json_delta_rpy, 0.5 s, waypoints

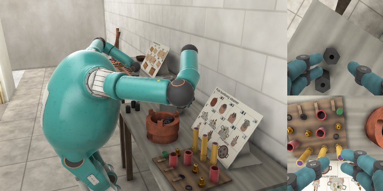R 417 -243 312, 0 2 -100, 0 100 2, 16, tips 0 -17 145, 12 16 147, -12 16 146. L 353 453 101, -1 24 -97, 89 45 10, 37, tips 0 27 146, 12 -26 147, -12 -26 147. Base. Camera -86 -1190 769, 28 89 -37, 95 -31 -2

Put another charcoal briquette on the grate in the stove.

{"right": {"position": {"x": 0.1, "y": 0.0, "z": 0.1}, "thumb": {"thumb_x": 0.0, "thumb_y": 0.1, "thumb_z": 0.0}, "index": {"index_x": 0.0, "index_y": 0.1, "index_z": 0.0}, "middle": {"middle_x": 0.0, "middle_y": -0.2, "middle_z": -0.1}}, "left": {"position": {"x": -1.2, "y": 6.1, "z": -11.2}, "rotation": {"roll": 1.0, "pitch": 0.1, "yaw": 1.0}, "thumb": {"thumb_x": 0.0, "thumb_y": 0.1, "thumb_z": 0.0}, "index": {"index_x": 0.0, "index_y": -0.5, "index_z": -0.1}, "middle": {"middle_x": 0.0, "middle_y": -0.1, "middle_z": 0.0}}, "base": {"forward": 0.0, "left": -0.2, "turn_left": 0.0}}
